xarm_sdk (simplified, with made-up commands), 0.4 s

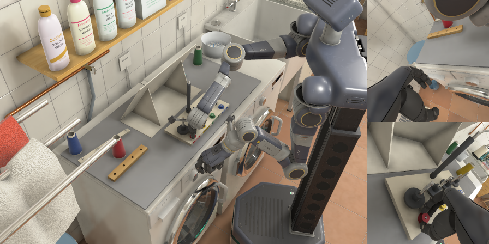R 493 47 42, 0 -1 -100, 13 -99 1, 15, tips 15 30 124, 24 61 126, 6 61 125, -10 43 56, -22 42 51. L 390 283 110, 0 -1 -100, -94 -34 0, 51, tips 15 -14 124, 24 -80 125, 7 -80 125, -10 -40 66, -21 -39 60. Base. Camera 339 1181 1229, 12 -71 -70, -98 -17 0
right.set_servo_cartesian([493.4, 47.1, 41.8, 179.7, 0.1, 7.6])
right.set_gripper_position(136)
right.move_thumb(14.5, 30.3, 124.2)
right.move_index(24.4, 60.6, 125.5)
right.move_middle(6.4, 60.6, 125.4)
right.move_ring(-10.2, 42.6, 55.6)
right.move_little(-21.9, 41.6, 51.0)
left.set_servo_cartesian([389.7, 283.0, 110.1, 179.8, -0.3, -69.9])
left.set_gripper_position(449)
left.move_thumb(14.9, -14.0, 123.9)
left.move_index(24.2, -79.6, 125.4)
left.move_middle(6.7, -79.7, 125.0)
left.move_ring(-10.0, -40.1, 66.3)
left.move_little(-21.3, -38.8, 59.6)
base.move(0.0, 0.0, 0.0)

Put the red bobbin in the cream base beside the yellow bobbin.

right.set_servo_cartesian([492.9, 46.8, 48.8, 179.8, 0.1, 7.5])
right.set_gripper_position(222)
right.move_thumb(15.4, 26.0, 124.0)
right.move_index(24.3, 66.5, 125.3)
right.move_middle(6.4, 65.0, 125.4)
right.move_ring(-10.5, 42.1, 56.0)
right.move_little(-21.4, 41.6, 51.0)
left.set_servo_cartesian([389.6, 283.0, 110.2, 179.9, -0.1, -69.9])
left.set_gripper_position(445)
left.move_thumb(15.0, -14.0, 123.9)
left.move_index(24.1, -79.7, 125.4)
left.move_middle(6.7, -79.7, 124.9)
left.move_ring(-10.1, -40.0, 65.6)
left.move_little(-20.7, -38.9, 59.8)
base.move(0.1, 0.2, 0.0)
